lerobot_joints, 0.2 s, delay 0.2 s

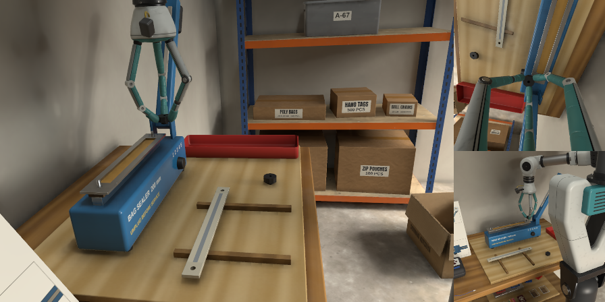R joints 97 31 -105 76 -82 80 -121, 605 -115 158, 1 0 -100, 96 -27 0, 20, tips 0 -18 198, 13 7 198, -14 8 198. Torso joints 439. Base. Camera 351 551 349, 18 -91 -36, -98 -17 -6
{"j1.pos": 96.8, "j2.pos": 31.3, "j3.pos": -105.0, "j4.pos": 75.6, "j5.pos": -82.1, "j6.pos": 79.8, "j7.pos": -121.4, "grip.pos": 12, "thumb_x.pos": 0.0, "thumb_y.pos": -18.0, "thumb_z.pos": 198.3, "index_x.pos": 13.4, "index_y.pos": 7.5, "index_z.pos": 198.4, "middle_x.pos": -14.3, "middle_y.pos": 7.7, "middle_z.pos": 198.4, "t1.pos": 438.9, "forward.pos": 0.0, "left.pos": 0.0, "turn_left.pos": 0.0}

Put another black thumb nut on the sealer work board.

{"j1.pos": 98.3, "j2.pos": 36.9, "j3.pos": -110.0, "j4.pos": 91.5, "j5.pos": -83.8, "j6.pos": 74.6, "j7.pos": -55.2, "grip.pos": 3, "thumb_x.pos": 0.0, "thumb_y.pos": -6.3, "thumb_z.pos": 194.4, "index_x.pos": -1.3, "index_y.pos": -1.8, "index_z.pos": 192.4, "middle_x.pos": 0.7, "middle_y.pos": -3.5, "middle_z.pos": 191.3, "t1.pos": 435.6, "forward.pos": 0.0, "left.pos": -0.1, "turn_left.pos": 0.0}
